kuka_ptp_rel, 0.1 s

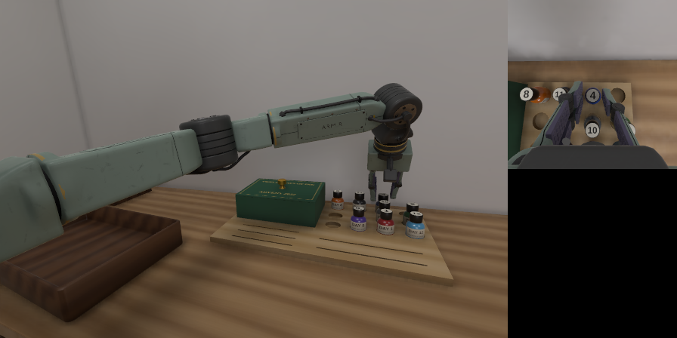R joints 8 94 84 60 -63 -85 -66, 866 -403 74, 50 -1 -87, -2 -100 0, 33. Torso joints 612. Base. Camera 184 -338 293, 90 38 -23, 38 -92 -6

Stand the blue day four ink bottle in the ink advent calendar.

PTP_REL {A1 -0.06, A2 -0.13, A3 0.03, A4 0.13, A5 0.10, A6 0.05, A7 -0.09}
